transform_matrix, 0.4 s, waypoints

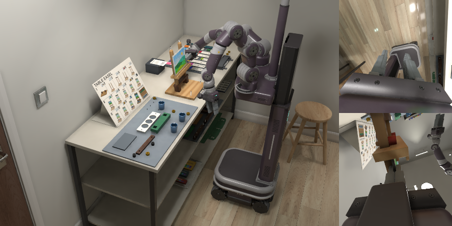R 563 -97 986, 2 100 0, -99 2 17, 5. L 192 410 948, -25 9 -96, 84 -47 -27, 40. Base. Camera -269 2119 2112, 33 -76 -56, -92 -40 0
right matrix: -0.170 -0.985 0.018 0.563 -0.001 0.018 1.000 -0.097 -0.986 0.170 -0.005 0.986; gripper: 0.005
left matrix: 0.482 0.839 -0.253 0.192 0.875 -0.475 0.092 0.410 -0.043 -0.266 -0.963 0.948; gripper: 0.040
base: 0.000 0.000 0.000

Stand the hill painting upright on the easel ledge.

right matrix: -0.168 -0.986 0.019 0.563 0.003 0.019 1.000 -0.091 -0.986 0.168 -0.001 0.986; gripper: 0.000
left matrix: 0.482 0.839 -0.253 0.192 0.875 -0.475 0.091 0.411 -0.044 -0.266 -0.963 0.948
